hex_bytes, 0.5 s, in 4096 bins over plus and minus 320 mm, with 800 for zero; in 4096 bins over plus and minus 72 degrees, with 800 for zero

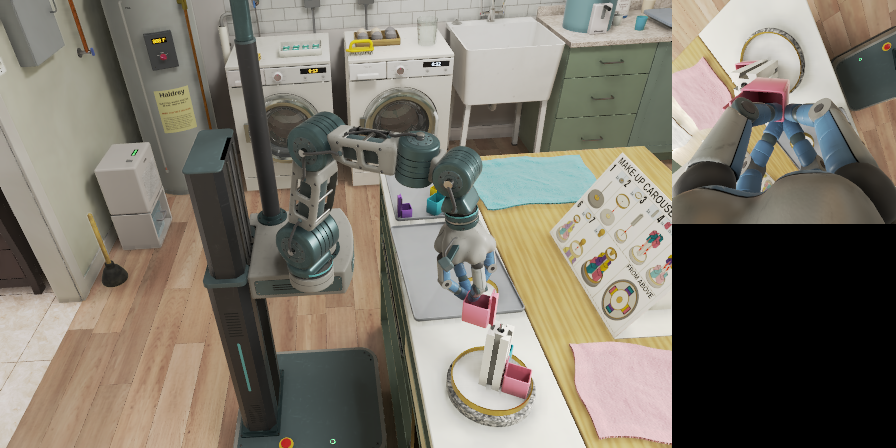R 223 717 751, 15 98 -8, -27 12 96, 3, tips 0 -13 158, 12 0 157, 0 9 157, -12 0 158. Base. Camera 961, -3 59 81, 100 5 0

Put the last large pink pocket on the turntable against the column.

7FE7FD8357EA81A7FFFFF800800800800800800800800800800800800800800800
